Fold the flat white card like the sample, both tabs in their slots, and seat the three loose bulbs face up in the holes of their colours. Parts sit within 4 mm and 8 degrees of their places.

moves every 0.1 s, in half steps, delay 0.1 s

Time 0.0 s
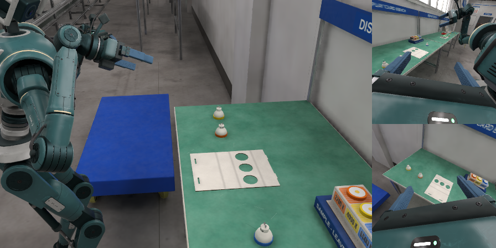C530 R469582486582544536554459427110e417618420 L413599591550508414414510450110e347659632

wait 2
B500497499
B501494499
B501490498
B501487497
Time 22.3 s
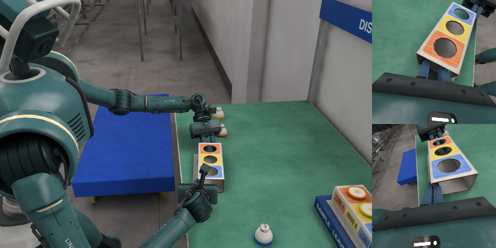C530 R509674457505540592600501494002e451665359 L523674499521560422403500474020e436640539

hold
R502500500 L498506500
R502504500504500498518 L498500500
L498498500
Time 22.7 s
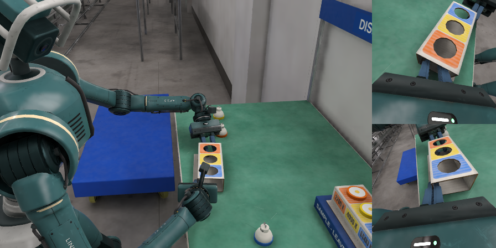C530 R509673458505540591600501495002e452664359 L523674499520560423403500474020e436639539

hold
hold
R498500498 L500498504
R499494482 L501492514
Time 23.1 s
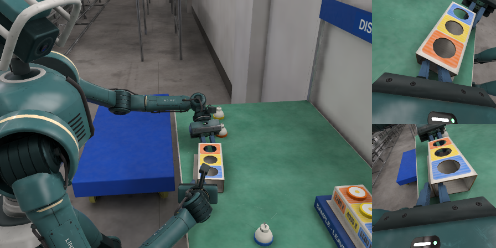C530 R510673457505539592600500494020e451665359 L523674499520561423403500474020e436639539

R497482464e488496477 L502486524
R497466454 L502482532
R499450458502502504540 L502482534
R510430471507506518540 L502476534
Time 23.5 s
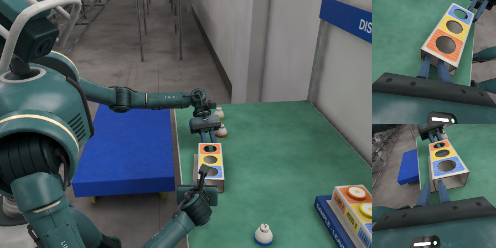C530 R509668450505539592600500494021e450664354 L523671504520561423403500474020e436638541

R519420485510510533540 L502470532
R532420496516516551538 L502456530
R538432505516518563500 L500448528504498500540
R545440511517520569500 L493448541512492499540
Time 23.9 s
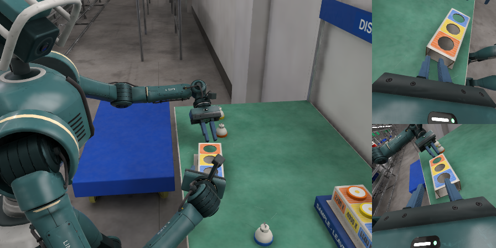C530 R515651448504531595593535485061e457661354 L523662511521561424404500474023e437632544

R547446515515520571500 L484456555522486500540
R547454519513520571500e537494538 L479464570526476500540
R547460519511520571500 L481470575528468498500
R550468521509520572500 L487478573524460496500e443488538
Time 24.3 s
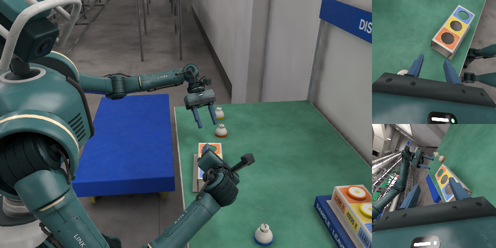C530 R524641451504524597566573480072e463659359 L520654523530572437408505462055e431628551

R552472524507520572500 L495482567518454497500
R552480528505522572500 L502492556510450497500
R552484528505522572500 L507498548502450496500
R554490530503524572500 L513506537496450496500
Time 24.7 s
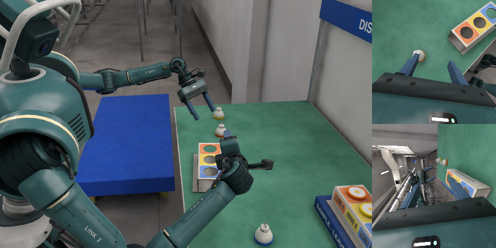C530 R534636456507521597517596478072e471656366 L519651536549577459426513434072e419626558

R557494534501524570500e533478542 L518510529492450497500
R557500536501526570500 L521514519488450499500
R557506536501528570500 L523518514486452499500
R555510534500528564500 L521518509488460499500
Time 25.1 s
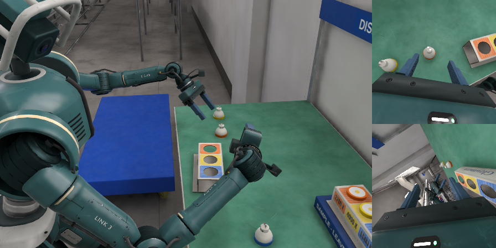C530 R546635463513524596464592482072e478651375 L523653541562574474454508412072e414627559

R551512535500526558500 L518516505490468499500
R538512527499520544500 L512512501492476501500
R525508518498514528500 L508510501494484500500
R513504507499508514500 L504504500496492500500
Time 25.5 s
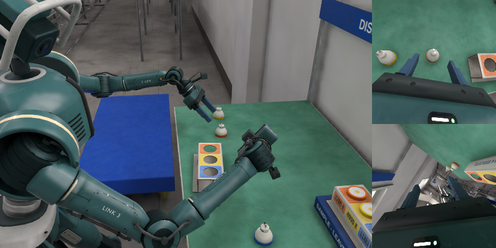C530 R556637469518530594431572490072e484646382 L526656542567572483474501403072e415630558

R504502502 L502502500
hold
hold
L516520495500500500493
L531540490
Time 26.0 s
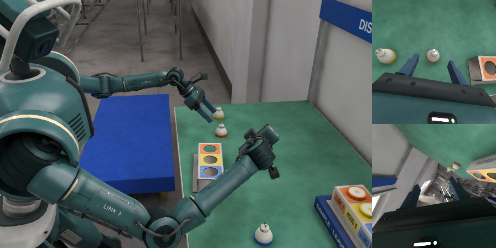C530 R557638470519531593428569492072e484645384 L527657542568572483476500403072e415630557

L543558485
L543562487
L531558490
L518544495
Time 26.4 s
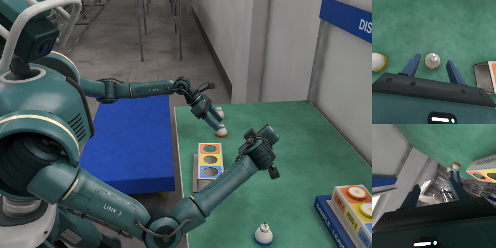C530 R557638470519531593428569492072e484645383 L535667540568572483476500403065e422634552

L506530500
L502520500
L500512500
hold
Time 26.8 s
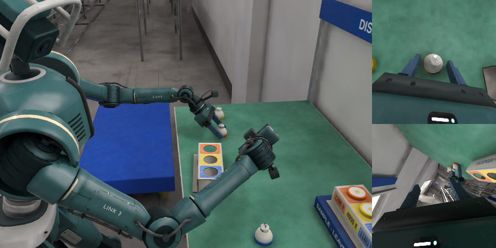C530 R557638470519531593428569492072e484645383 L537674539568572483476500403065e424637549

hold
L500500500500500500476
hold
hold
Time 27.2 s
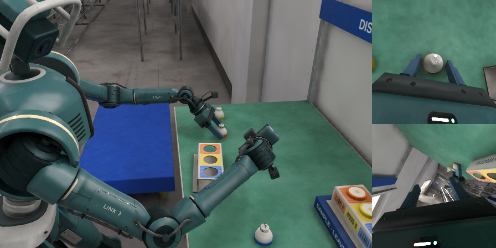C530 R557638470519531593428569492072e484645383 L537675539568571483476500403057e424637549

hold
hold
hold
L500500500500500500492
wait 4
L500476500
L500446498
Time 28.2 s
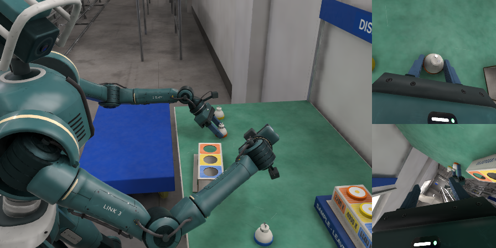C530 R557638470519531593428569492072e484645383 L537675539568571483476500403048e424637549

L505414490494498500500
L510404473482494499500
L520416440462488497500
L528438410441482494500
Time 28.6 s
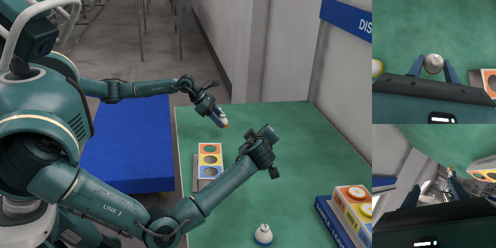C530 R557638470519531593428569492072e484645384 L538660537568570481478494403048e426633551

L535456395431478493500
L535460393429478493500
L535460393429478493500e518548447
L535460395429478493500
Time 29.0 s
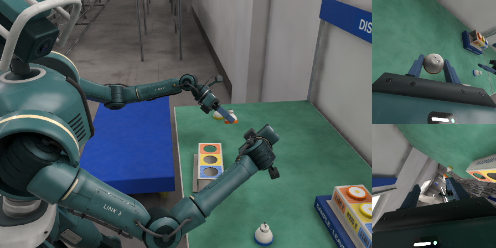C530 R557638470519531593428569492072e484645383 L544649517575554462490452413048e430638545

L535460399431476493500
L533460403433478493500
L528464412439480492500
L523470428450484495500
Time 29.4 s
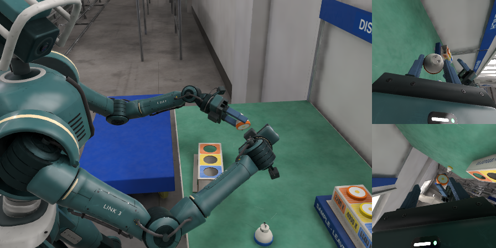C530 R557638470519531593428569492072e484645383 L551640495584528453498416446048e434648531

L518478447462488497500
L514486465474492498500
L505494482486494499500
hold
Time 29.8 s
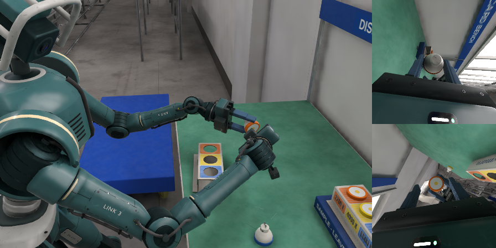C530 R557638470519531593428569492072e484645383 L555635484589512455500404473048e436654519

L500498500
hold
R500500502500500500493
R501502516
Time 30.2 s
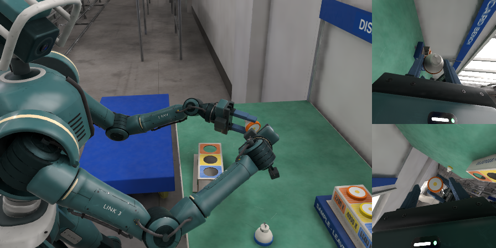C530 R557638470519531593428569492072e484645383 L555635483589511456500403475048e436655518

R502504530
R501504540
R499502542
R497500536
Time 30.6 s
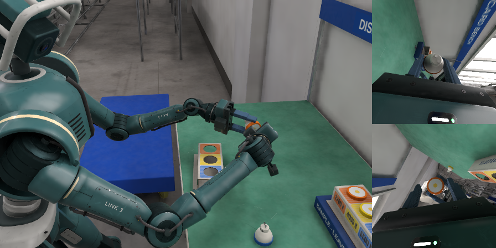C530 R557638475519531593428569492065e485644387 L556635483589511456500403475048e436655518

R496498526
R497498514
hold
hold
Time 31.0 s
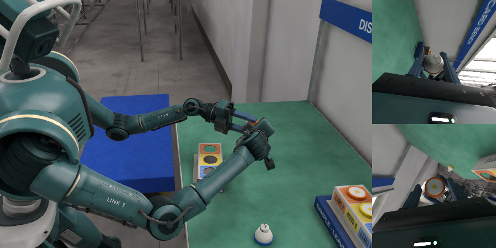C530 R556638481519531593428569492065e485643391 L555635483589511456500403475048e436655518

R500500498500500500476
hold
hold
hold
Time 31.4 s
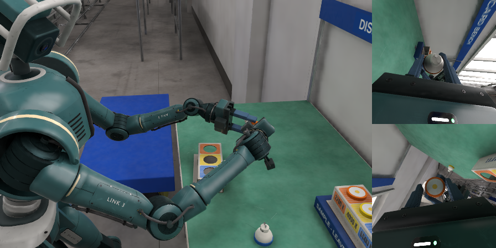C530 R556638481519531593428569492053e485643391 L555635483589511456500403475048e436655518

hold
hold
R500500500500502500492
hold
L500502500500500500500
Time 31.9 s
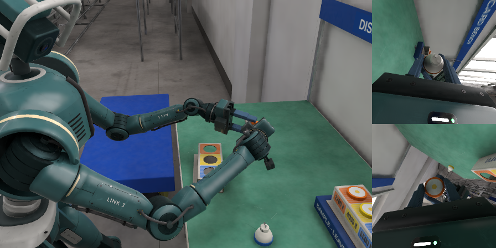C530 R556638481520531593428569492048e485643391 L556635483589511456500403475048e436655518

hold
hold
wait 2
L500500500500500500518
hold
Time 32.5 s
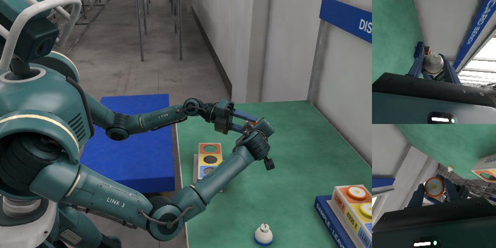C530 R556639481520531593428569492048e485643390 L556635483589511456500403475049e436654518

hold
hold
R501504490500498498500 L495496510
R504508474498496494500 L484492527
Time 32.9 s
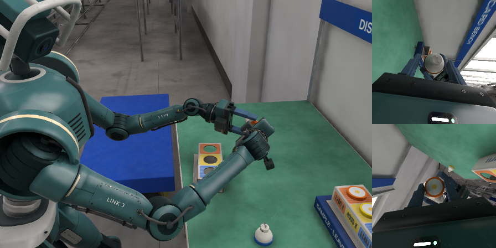C530 R556638481520531593428569492048e485643390 L555635483589511456500403475066e436654518

R496512470489488481500e499504482 L473490550
R473510484479478463500 L465486571504500502500
R454508501471472452500 L462494589512498505506
R447508510468468446500 L463510599527496512500
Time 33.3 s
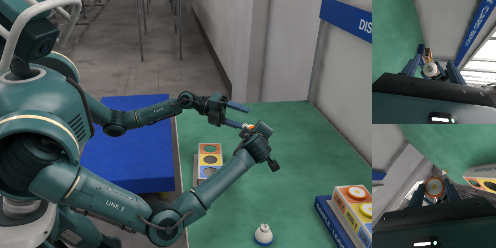C530 R553641477516537591443579478048e485644387 L550632495589513456500404473066e432654525

R449508512468468444500 L469528602539496517500
R449508510468466446500 L473534606545496519500
R449506510468468446500 L473538606548496521500
R449506510468468446500 L471538606550494523500
